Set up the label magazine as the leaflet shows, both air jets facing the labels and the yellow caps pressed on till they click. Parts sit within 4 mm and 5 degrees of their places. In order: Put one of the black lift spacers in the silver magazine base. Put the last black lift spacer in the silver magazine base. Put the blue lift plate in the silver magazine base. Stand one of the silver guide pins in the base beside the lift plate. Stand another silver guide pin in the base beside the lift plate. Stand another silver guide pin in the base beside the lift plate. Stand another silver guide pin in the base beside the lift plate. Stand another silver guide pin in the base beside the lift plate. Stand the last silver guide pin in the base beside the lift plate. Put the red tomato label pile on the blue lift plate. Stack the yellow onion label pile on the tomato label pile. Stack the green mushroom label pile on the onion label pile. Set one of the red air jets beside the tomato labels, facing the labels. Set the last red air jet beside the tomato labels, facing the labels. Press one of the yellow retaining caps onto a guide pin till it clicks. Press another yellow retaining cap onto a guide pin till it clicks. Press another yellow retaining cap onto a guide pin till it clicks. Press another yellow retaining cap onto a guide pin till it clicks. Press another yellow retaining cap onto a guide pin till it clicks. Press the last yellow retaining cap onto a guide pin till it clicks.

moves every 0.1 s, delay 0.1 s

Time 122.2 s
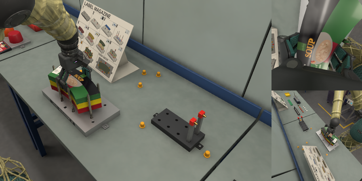C541 R441665454500600500427500431098e445537356

hold
R500498500
R500496500
R500488500
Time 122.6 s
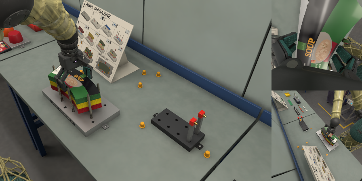C541 R441664454500600500427500431112e445537356

R500478500
R502471499
R506471497500500500460e494496482
R516477492500500500460e498502479
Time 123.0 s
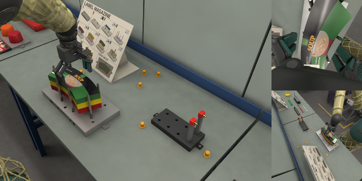C541 R441654453500600500427500432112e442535352

R527484487500500500460e502506476
R537491483500500500460e505510475
R543494480500500500463e506513474
R546497478e507515475
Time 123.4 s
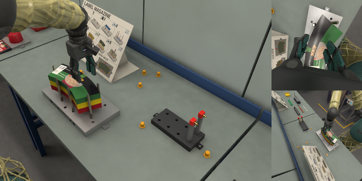C541 R454648447500600501427500431051e443537341

R548498477e507516477
R549500477e507515480
R548500478e506515483
R548499478e506514484
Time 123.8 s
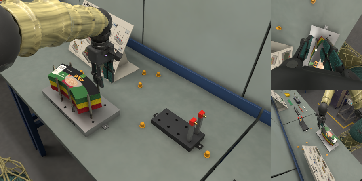C541 R475647437499600501427500431036e446544330

R548499477e506514486
R548499477e506513488
R548499477e506514491
R548499478e506513493
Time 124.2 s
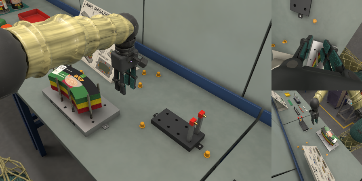C541 R496647426499600501427500431036e448551324

R548499478e507513495
R548499478e507512497
R548499478500499499500e508512499
R548499478e508512502
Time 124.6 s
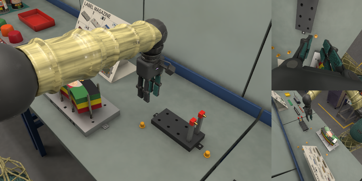C541 R517647416499600500427500431036e452557321

R548499478e509512504
R548499478e510513506
R546499479e510511509
R540502482e509511509
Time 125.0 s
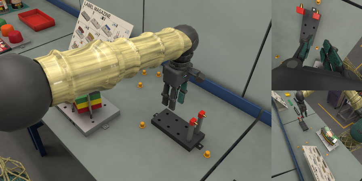C541 R538647406499600500428500431036e456562322

R531506487e508511508
R519513492e507510506
R510520496e506509503
R503525499e506509502
